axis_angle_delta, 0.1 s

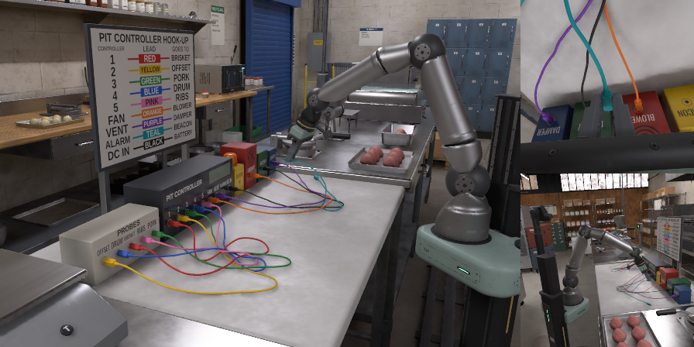R 365 -468 116, 24 -35 -91, 81 59 -1, 12. Camera 1083 930 478, -38 -89 -26, -92 39 1

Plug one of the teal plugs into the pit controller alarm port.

position: 4.4 2.8 -0.2; rotation: -0.10 -0.22 0.97 2.1; gripper: 0.0
